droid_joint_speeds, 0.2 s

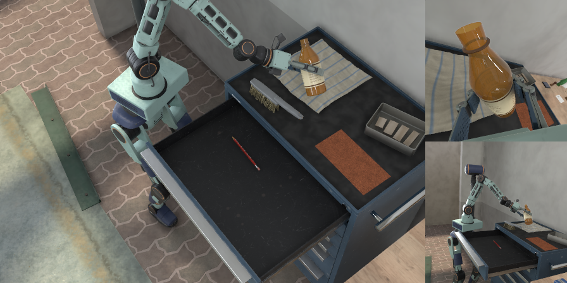R joints -64 20 -50 115 119 29 12, 614 302 1203, 71 54 -45, 66 -31 68, 69. Torso joints 402. Camera 1181 -871 2607, -40 42 -82, 79 61 -7

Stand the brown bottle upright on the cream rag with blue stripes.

[0.12, 0.09, 0.39, -0.21, -0.20, -0.13, 1.00, 0.54, 0.000]
